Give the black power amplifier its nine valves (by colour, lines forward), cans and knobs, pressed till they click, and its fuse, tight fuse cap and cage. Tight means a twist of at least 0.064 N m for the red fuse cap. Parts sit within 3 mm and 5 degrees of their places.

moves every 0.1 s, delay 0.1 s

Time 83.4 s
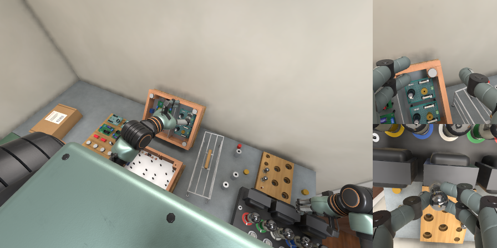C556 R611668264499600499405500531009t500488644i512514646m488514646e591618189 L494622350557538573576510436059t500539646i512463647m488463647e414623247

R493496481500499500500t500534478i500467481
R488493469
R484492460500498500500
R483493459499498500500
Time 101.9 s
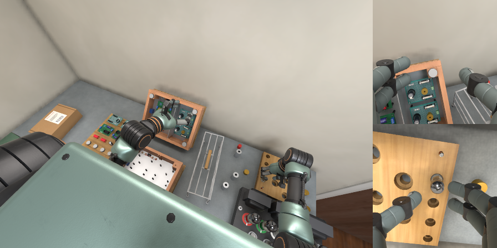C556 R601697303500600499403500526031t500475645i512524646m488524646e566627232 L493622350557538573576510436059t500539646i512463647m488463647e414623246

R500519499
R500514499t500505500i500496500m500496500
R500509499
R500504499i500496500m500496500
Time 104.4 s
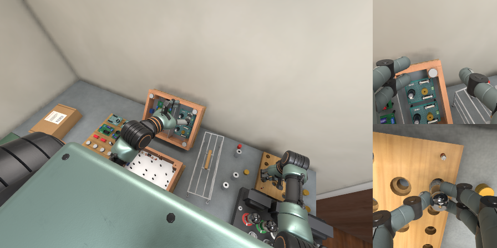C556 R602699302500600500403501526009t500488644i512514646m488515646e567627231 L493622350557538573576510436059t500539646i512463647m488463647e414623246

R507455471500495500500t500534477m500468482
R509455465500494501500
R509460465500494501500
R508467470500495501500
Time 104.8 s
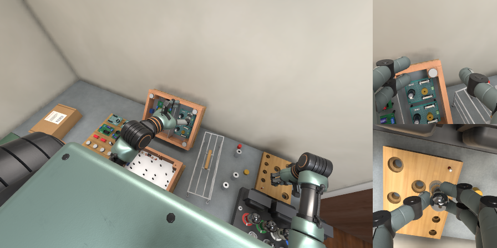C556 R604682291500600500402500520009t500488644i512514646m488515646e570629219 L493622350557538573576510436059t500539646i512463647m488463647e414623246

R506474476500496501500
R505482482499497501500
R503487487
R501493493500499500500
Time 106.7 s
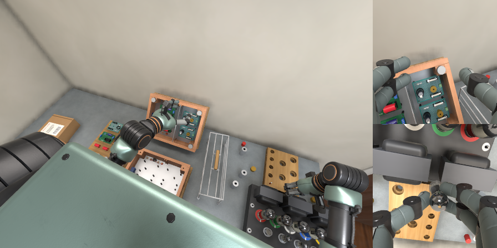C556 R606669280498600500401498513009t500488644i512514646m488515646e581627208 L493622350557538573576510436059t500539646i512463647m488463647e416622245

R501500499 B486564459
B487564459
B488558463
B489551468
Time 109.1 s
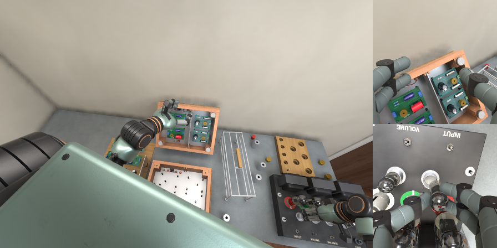C556 R626686260493600499400493498009t500488644i512514646m488514646e594616190 L493622350557538573576510436059t500539646i512463647m488463647e414623247

hold
hold
hold
R500501500501500500500
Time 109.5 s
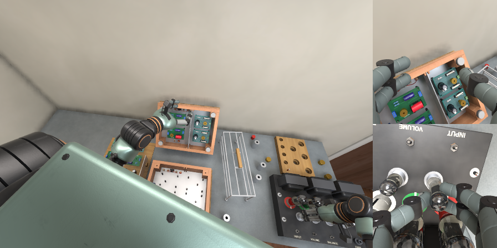C556 R627687260494600499400494498009t500488644i512514646m488514646e595616191 L493622350557538573576510436059t500539646i512463647m488463647e414623247

R501503500
R501505499
R500506500500500499500
R499507500
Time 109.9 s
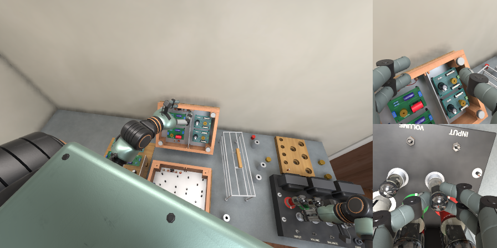C556 R628689260494600500400494498009t500488644i512514646m488514646e594617191 L493622350557538573576510436059t500539646i512463647m488463647e414623247

R499506500
R499506499
R499508499
R499510499
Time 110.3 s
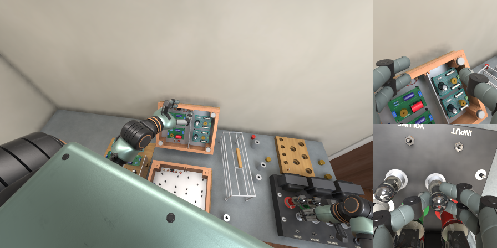C556 R628692261494600500400494498009t500488644i512514646m488514646e593618192 L493622350557538573576510436059t500539646i512463647m488463647e414623247

R499511499
R499511499
R499512499
R499511499t500535476i500471485m500470485
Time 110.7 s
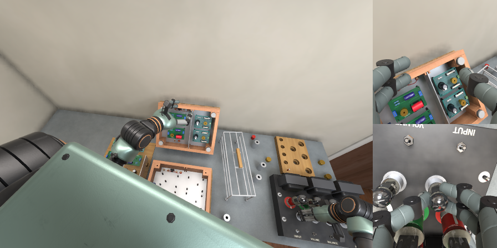C556 R628694261495600500400495497009t500488644i512514645m488514645e593619194 L494622350557537573576510436059t500539646i512463647m488463647e415623247

R499513499
hold
R499513499500500501500
hold
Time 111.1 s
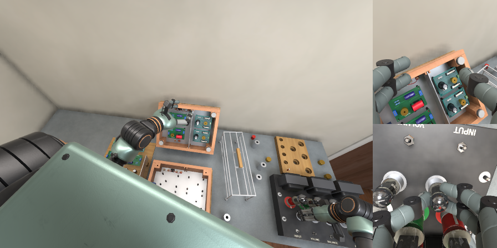C556 R629694261495600500400495497009t500489643i512514645m488514645e593619195 L494622350557537573576510436059t500539646i512463647m488463647e416623247

hold
R499509499t500527483i500477489m500476489
R499505499t500510495i500492497m500491497
R499502499t500499500i500501500m500501500
R499500500t500498500i500502500m500502500
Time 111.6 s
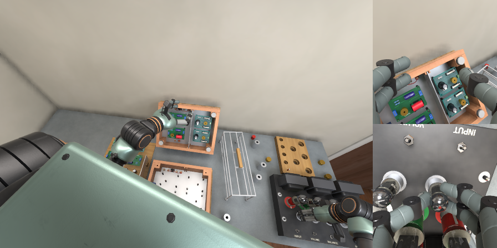C556 R629694261494600501400494497010t500488643i512514645m488515646e593619194 L494622350557537573576510436059t500539646i512463647m488463647e415623247

R499499500t500498500i500503500m500502500
Rt500497500i500503500m500503500
Rt500497500i500503500
R499497499t500498500m500502500
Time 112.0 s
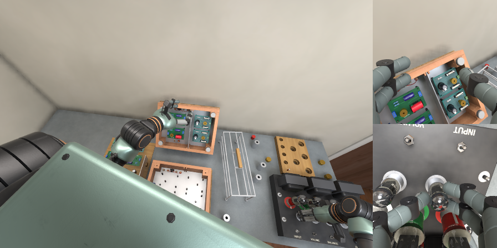C556 R628694261494600500400494497016t500485644i512518646m488518646e592619193 L493622350557538573576510436059t500539646i512463647m488463647e414623247

R499490499500500498500
R498482499500500497500t500498501
R497475498500500496500t500496501m500501500
R495473498500502496500t500492502i500505501m500505501
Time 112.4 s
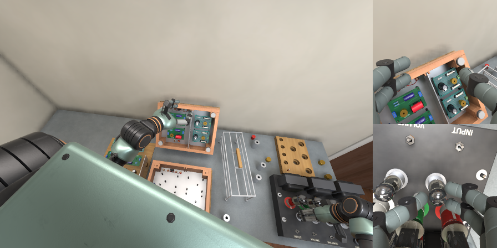C556 R627690261496600500400496497020t500483644i512520646m488520646e593618191 L493622350557538573576510436059t500539646i512463647m488463647e414623247

R486475497500506497500t500490501i500508501m500507500
R476479499500511499500
R463481505500518500500m500504500
R455481513500524500500t500498500
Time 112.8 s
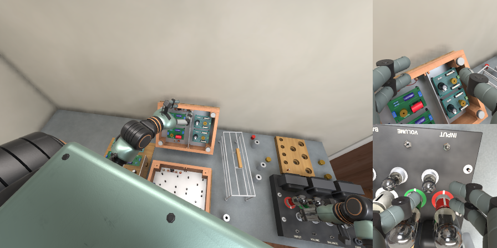C556 R622680260500600501400500505036t500473645i512526647m488526646e593615186 L493622350557538573576510436059t500539646i512463647m488463647e414623247

R456484523500526500500
R462489533500524500500
R468496544500523501500
R473500552500522501500
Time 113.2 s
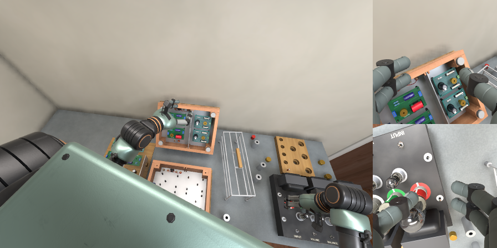C556 R606674269501600501408501539039t500471645i512528647m488527647e579625195 L493622350557538573576510436059t500539646i512463647m488463647e414623247

R478502555500520501500
R481503554500518500500
R485503546500515500500
R488503536500511500500
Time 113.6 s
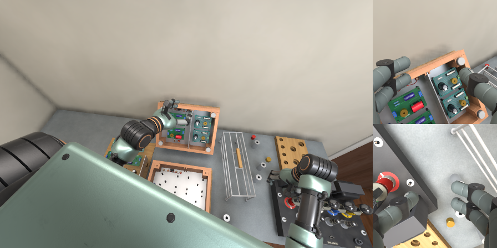C556 R596675291500600500423500564039t500471645i512528647m488528647e563630220 L493622350557538573576510436059t500539646i512463647m488463647e414623246

R492502525501508500500
R495501516501506500500
R497500508
hold
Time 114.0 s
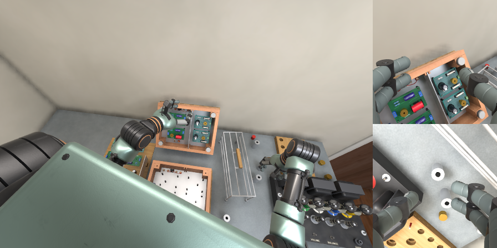C556 R592676303500600500433500574039t500471645i512528647m488528647e559628231 L493622350557538573576510436059t500539646i512463647m488463647e414623246

hold
hold
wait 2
R501499498
hold
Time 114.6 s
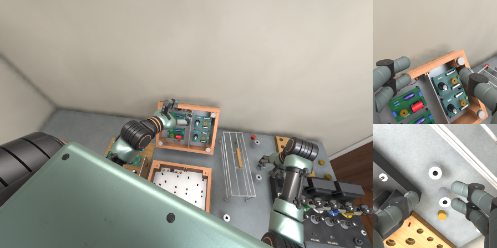C556 R592676304500600501433499574039t500471645i512528647m488528647e558628232 L493622350557538573576510436059t500539646i512463647m488463647e414623246

hold
hold
R500506499
R500513498499501499500
R500522498
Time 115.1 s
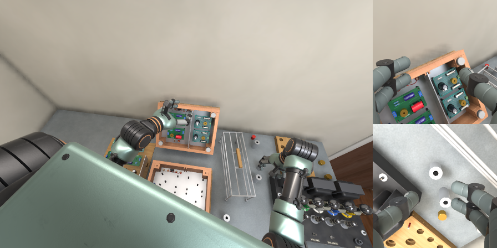C556 R592678304500600500433499574039t500471645i512528647m488528647e559628232 L493622350557538573576510436059t500539646i512463647m488463647e414623246

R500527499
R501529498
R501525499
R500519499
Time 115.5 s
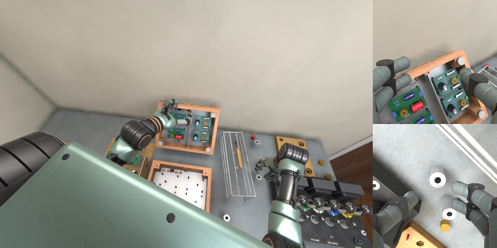C556 R592689303500600499434501575039t500471645i512528647m488528647e559628232 L493622350557538573576510436059t500539646i512463647m488463647e414623246

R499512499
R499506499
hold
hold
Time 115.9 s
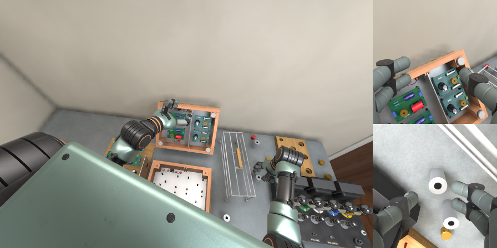C556 R592694303500600499434501575039t500471645i512528647m488528647e559628232 L493622350557538573576510436059t500539646i512463647m488463647e414623246

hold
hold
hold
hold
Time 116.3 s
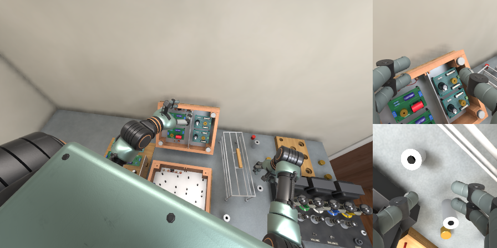C556 R592694303500600500434501575039t500471645i512528647m488528647e559628232 L493622350557538573576510436059t500539646i512463647m488463647e414623246

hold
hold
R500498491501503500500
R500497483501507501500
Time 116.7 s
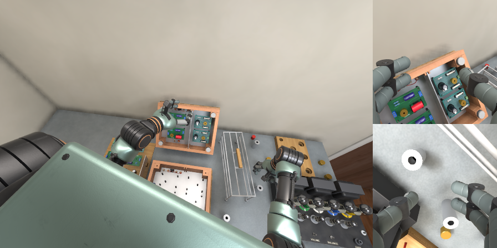C556 R592694303500600500434500575039t500471645i512528647m488528647e559628232 L493622350557538573576510436059t500539646i512463647m488463647e414623246

R498498474500510501500
R496499471500510500500
R494501474500508500500
R495501483500506500500
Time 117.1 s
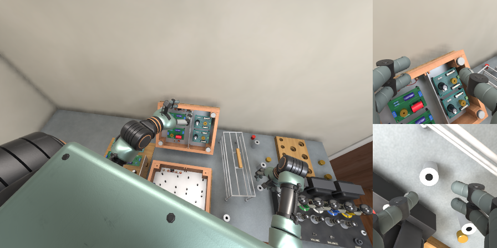C556 R591693293500600500444500583039t500471645i512528647m488528647e557630223 L493622350557538573576510436059t500539646i512463647m488463647e414623246

R497500492
R499500497
hold
hold
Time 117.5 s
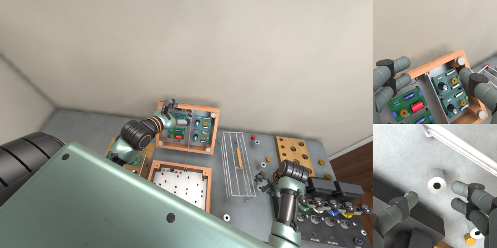C556 R590694290500600500447500585039t500471645i512528647m488528647e556630219 L494622350557538573576510436059t500539646i512463647m488463647e414623246

R500505499
R500511499500500499500
R500518499
R500522500
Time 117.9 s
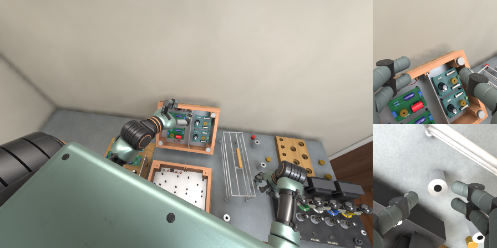C556 R590697290500600500447500585039t500471645i512528647m488528647e556630219 L493622350557538573576510436059t500539646i512463647m488463647e414623247

R500521500
R500517499t500504500i500496500m500496500
R500512498t500505500i500495500m500495500
R500507498i500495500m500495500
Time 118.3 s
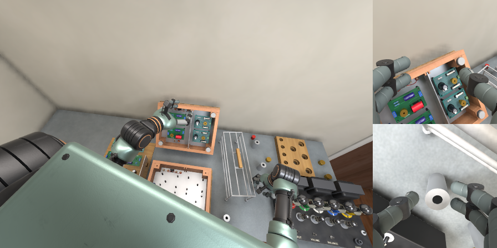C556 R590706290500600500447500585036t500473645i512526647m488526647e557630220 L493622350557538573576510436059t500539646i512463647m488463647e414623246

Rt500505500i500495500m500495500
Rt500505500i500495500m500495500
Ri500495500m500495500
Rt500504500i500495500m500495500
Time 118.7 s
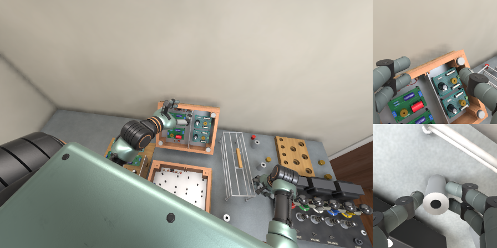C556 R590707290501600500447500585024t500479645i512520647m488520647e557630220 L493622350557538573576510436059t500539646i512463647m488463647e414623246

Rt500501500i500499500m500499500
Rt500516494i500489496m500489496
Rt500530485i500477490m500477490
Rt500539475i500468484m500469484
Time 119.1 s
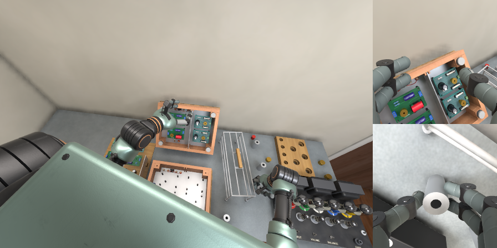C556 R590707290501600500447500585020t500481645i512518647m488518646e557630220 L493622350557538573576510436059t500539646i512463647m488463647e414623246

Rt500537476i500468483
Ri500467483m500468484
Rt500535478i500466483
hold
R500498499
R500490499
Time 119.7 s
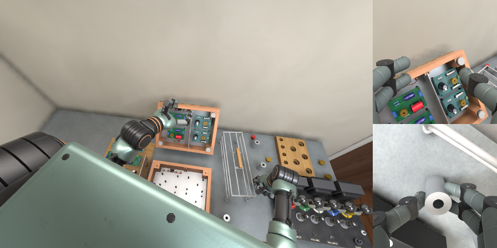C556 R590707290501600500447500585017t500483644i512519647m488517646e557630220 L493622350557538573576510436059t500539646i512463647m488463647e414623246

R502480499500499500500
R509467498500497500500
R517457496501494501500
R526449494501491501500
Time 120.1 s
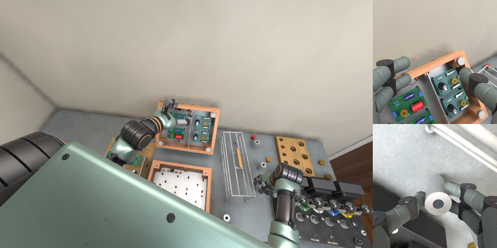C556 R592700290501600500446500584017t500483644i512519647m488517646e557630219 L494622350557538573576510436059t500539646i512463647m488463647e414623246

R534447492501489501500
R539448492501487501500
R543451491501486500500
R547454489501485500500
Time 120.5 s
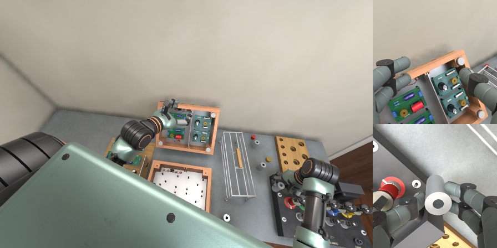C556 R605678288499600502434498575017t500483644i512519647m488517646e572629215 L494622350557538573576510436059t500539646i512463647m488463647e414623247

R550460485500485500500
R553467478500485500500
R554476471500485500500
R553486466499484500500
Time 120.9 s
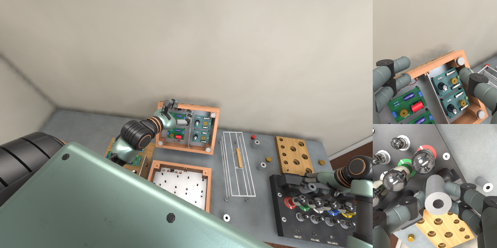C556 R625662282499600502419498559017t500483644i512519647m488517646e595619209 L493622350557538573576510436059t500539646i512463647m488463647e414623246

R553493463499484500500
R553501461499484500500
R553508463500484500500
R551516467500485500500
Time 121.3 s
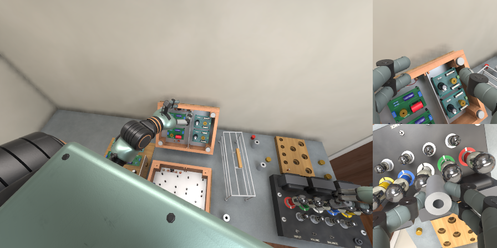C556 R647659268498600501408498539017t500483644i512519647m488517646e611605197 L493622350557538573576510436059t500539646i512463647m488463647e414623247

R548521471500486500500
R540523478500488500500
R531522485500491500500
R519519491500494500500
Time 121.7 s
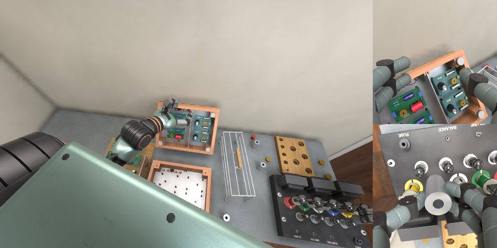C556 R667667256497600501402497520017t500483644i512519647m488517646e615600198 L493622350557538573576510436059t500539646i512463647m488463647e414623247

R509514496t500535479i500466482m500468483
R503507498500498499500
hold
R499498499500500499500
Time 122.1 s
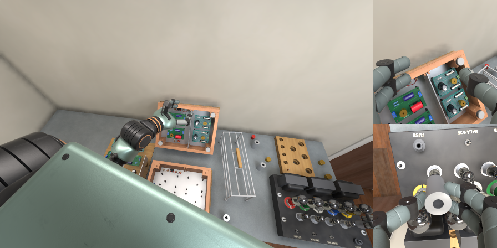C556 R673673253496600500401496514017t500483644i512519646m488517646e615601203 L493622350557538573576510436059t500539646i512463647m488463647e414623246

hold
R499499500
R498501502500500500500
R498502503500500501500
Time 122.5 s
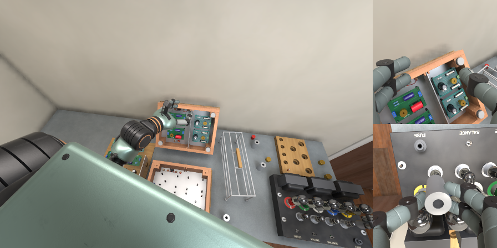C556 R674673253497600500401497514017t500483644i512519646m488517646e615601203 L493622350557538573576510436059t500539646i512463647m488463647e414623247

R498504502
R498505500
R498505499
R499505499
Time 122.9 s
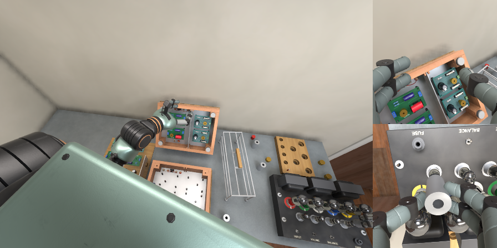C556 R673676254496600500401496514017t500483644i512519646m488517646e614602205 L493622350557538573576510436059t500539646i512463647m488463647e414623246

R499507499
R499510500
R499513500
R498514500
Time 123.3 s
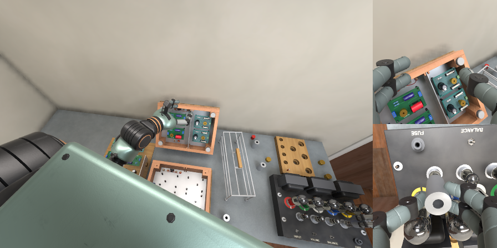C556 R673679254496600500401496515017t500483644i512519646m488517646e614603207 L493622350557538573576510436059t500539646i512463647m488463647e414623247

R499513499
R499511499
R499509499
R499507499
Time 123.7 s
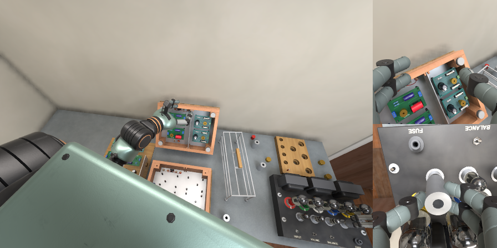C556 R673685254495600500401495514017t500483644i512519646m488517646e613604210 L493622350557538573576510436059t500539646i512463647m488463647e414623246

R499506500
R498506500t500534480i500465481
R498506500
R499507499
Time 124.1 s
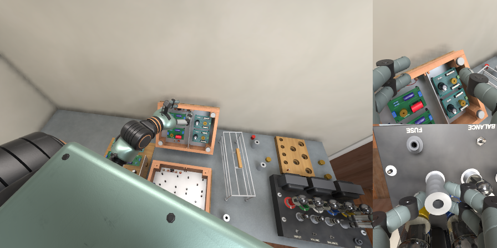C556 R673688254496600500401496514017t500483644i512519646m488517646e612605213 L493622350557538573576510436059t500539646i512463647m488463647e414623246

R499507499
R499508499
R499511499
R499515499
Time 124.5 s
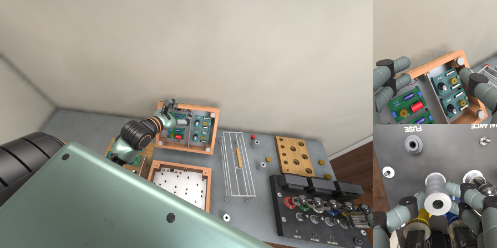C556 R674691254496600500401496514017t500483644i512518646m488517646e612605215 L493622350557538573576510436059t500539646i512463647m488463647e414623247

R499518499t500536477i500468484m500469485
R499518499
R499517499
hold
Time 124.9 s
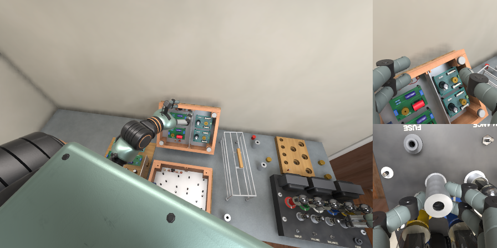C556 R676693255497600501401497514017t500484643i512520646m488517645e615604220 L494622350557537573576510436059t500539646i512463647m488463647e416623247

hold
hold
R499510499
R499505500
R500500500
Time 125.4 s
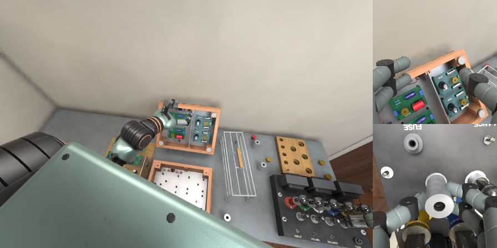C556 R675693255496600501401496514017t500485643i512520646m488517645e614604220 L494622350557537573576510436059t500539646i512463647m488463647e416623247

R499496500
R499496500
hold
R499496500
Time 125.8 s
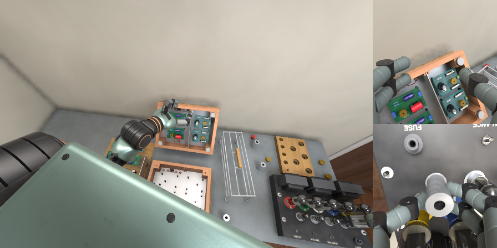C556 R673692254495600500401495514017t500485643i512520646m488517646e612605216 L493622350557538573576510436059t500539646i512463647m488463647e413623247

hold
Rt500527485i500473489m500476489
R499498500t500510496i500490497m500491497
R499500500t500499500i500501500m500501500
Rt500498500i500502500m500502500
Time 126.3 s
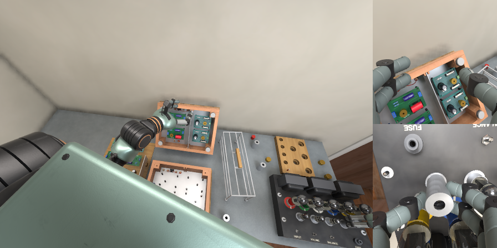C556 R673692254495600500401495514018t500484643i512521647m488517646e612605216 L493622350557538573576510436059t500539646i512463647m488463647e414623247

Rt500497500i500503500m500502500
Rt500497500i500503500m500503500
R499499499
Rt500499500
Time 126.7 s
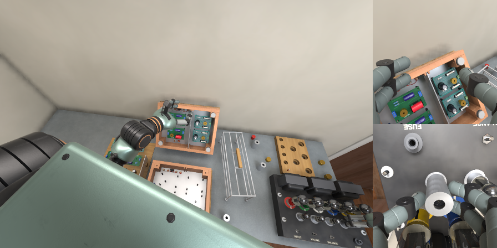C556 R674692254496600500401496514025t500480644i512525647m488520646e612604217 L493622350557538573576510436059t500539646i512463647m488463647e414623246

R499497499t500499500i500500499m500503500
R499489499500500498500t500497501
R498480499500500497500t500496501
R494472499500499497500t500496501
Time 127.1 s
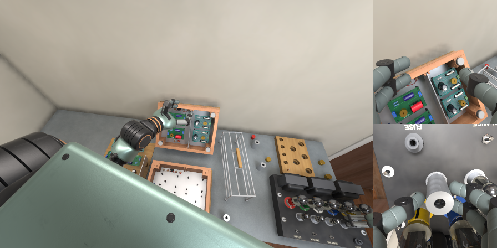C556 R674691254497600500401497514029t500479644i512525646m488523646e612605215 L493622350557538573576510436059t500539646i512463647m488463647e414623246

R490468500500498498500t500495501i500503500m500504500
R478465507500495499500t500495501
R467466516500493500500
R458471527500493501500
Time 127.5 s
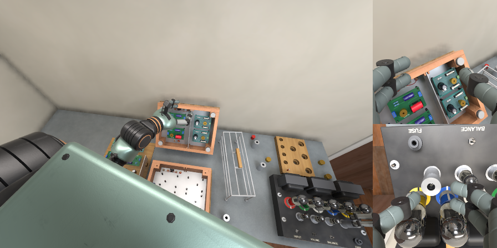C556 R669679256500600500401500511037t500473645i512527646m488527646e612605203 L493622350557538573576510436059t500539646i512463647m488463647e414623247

R453476537501493501500
R451486544501493501500
R451495547500493501500
R451503549500494501500
